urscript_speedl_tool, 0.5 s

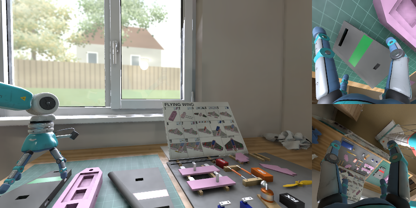R 458 -210 183, 0 100 0, -100 0 5, 126, tips 0 -73 123, 72 0 123, 0 72 123, -72 0 123. L -344 223 386, 5 99 -11, 100 -5 -3, 126, tips 0 70 124, 95 0 110, 0 -69 124, -95 0 110. Base. Head 3 2. Camera 274, 0 3 100, 100 0 0

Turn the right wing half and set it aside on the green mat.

speedl(in_tool([0.000, 0.000, 0.000, 0.00, 0.00, 0.00]), a=5) # right
rq_move(0) # right
set_thumb([0.000, 0.000, 0.000]) # right
set_index([0.000, 0.000, 0.000]) # right
set_middle([0.000, 0.000, 0.000]) # right
set_ring([0.000, 0.000, 0.000]) # right
speedl(in_tool([0.006, -0.002, 0.046, 0.00, -0.03, 0.01]), a=5) # left
rq_move(1) # left
set_thumb([0.000, 0.000, 0.000]) # left
set_index([0.000, 0.000, 0.000]) # left
set_middle([0.000, 0.000, 0.000]) # left
set_ring([0.000, 0.000, 0.000]) # left
set_base([0.000, 0.000, 0.000])
set_head([0.00, 0.00])
